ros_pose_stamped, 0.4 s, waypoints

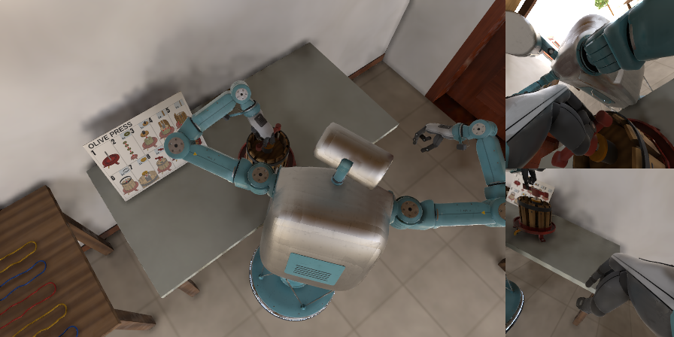R 461 -321 946, -26 22 -94, 64 77 1, 14, tips 15 26 124, 15 67 125, 6 44 74. L 286 264 995, -7 -13 -99, 46 87 -14, 0, tips 21 -43 81, 17 -51 125, 6 -43 74. Base. Camera -347 159 2107, 42 10 -90, 25 -97 1
right_pose: {position: {x: 0.4608, y: -0.3211, z: 0.9463}, orientation: {x: -0.335, y: -0.926, z: -0.062, w: 0.163}}
right_gripper: {position: 0.0140}
right_thumb: {thumb_x: 0.0153, thumb_y: 0.0264, thumb_z: 0.1241}
right_index: {index_x: 0.0152, index_y: 0.0670, index_z: 0.1252}
right_middle: {middle_x: 0.0063, middle_y: 0.0438, middle_z: 0.0743}
left_pose: {position: {x: 0.2855, y: 0.2641, z: 0.9945}, orientation: {x: -0.241, y: -0.968, z: 0.070, w: 0.016}}
left_gripper: {position: 0.0000}
left_thumb: {thumb_x: 0.0214, thumb_y: -0.0431, thumb_z: 0.0806}
left_index: {index_x: 0.0167, index_y: -0.0509, index_z: 0.1255}
left_middle: {middle_x: 0.0057, middle_y: -0.0431, middle_z: 0.0743}
base: {forward: 0.0000, left: 0.0000, turn_left: 0.000}

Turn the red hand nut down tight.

right_pose: {position: {x: 0.4612, y: -0.3207, z: 0.9459}, orientation: {x: -0.335, y: -0.926, z: -0.062, w: 0.163}}
right_gripper: {position: 0.0134}
right_thumb: {thumb_x: 0.0155, thumb_y: 0.0270, thumb_z: 0.1243}
right_index: {index_x: 0.0149, index_y: 0.0673, index_z: 0.1252}
right_middle: {middle_x: 0.0063, middle_y: 0.0438, middle_z: 0.0747}
left_pose: {position: {x: 0.3397, y: 0.2884, z: 0.9925}, orientation: {x: -0.239, y: -0.969, z: 0.063, w: 0.019}}
left_thumb: {thumb_x: 0.0214, thumb_y: -0.0430, thumb_z: 0.0800}
left_index: {index_x: 0.0177, index_y: -0.0468, index_z: 0.1245}
left_middle: {middle_x: 0.0057, middle_y: -0.0431, middle_z: 0.0742}
base: {forward: 0.0002, left: -0.0001, turn_left: 0.000}
